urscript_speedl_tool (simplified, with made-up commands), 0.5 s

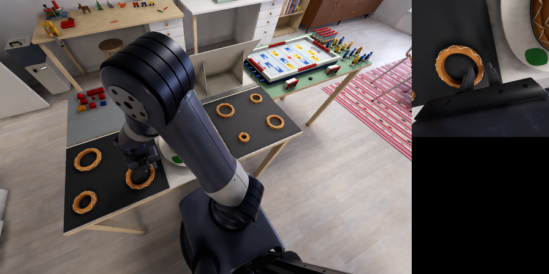R -239 647 262, 0 100 0, 92 0 40, 29. Base. Camera 694, 0 84 54, 100 0 0

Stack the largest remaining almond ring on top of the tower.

speedl(in_tool([0.002, -0.003, 0.011, 0.00, 0.00, 0.00]), a=5)
rq_move(187)
set_base([0.000, 0.000, 0.000])
